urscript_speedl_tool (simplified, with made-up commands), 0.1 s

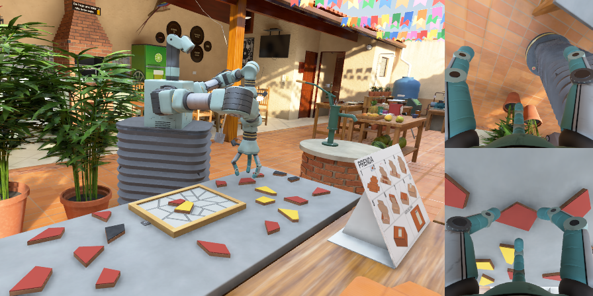R 130 409 1290, 0 100 0, 96 0 27, 67, tips 0 -42 146, 36 21 147, -36 21 146. L 154 201 1731, 0 100 -1, 19 -1 -98, 142, tips 0 82 147, 71 -41 147, -71 -41 147. Base. Camera 454, 1 23 97, 100 -6 0

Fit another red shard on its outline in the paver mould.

right: speedl(in_tool([0.005, 0.003, 0.056, 0.00, 0.00, 0.00]), a=5)
right: rq_move(134)
right: set_thumb([0.000, 0.000, 0.000])
right: set_index([0.000, 0.000, 0.000])
right: set_middle([0.000, 0.000, 0.000])
left: speedl(in_tool([0.000, 0.000, 0.000, 0.00, 0.00, 0.00]), a=5)
left: rq_move(0)
left: set_thumb([0.000, 0.000, 0.000])
left: set_index([0.000, 0.000, 0.000])
left: set_middle([0.000, 0.000, 0.000])
set_base([0.000, 0.000, 0.00])
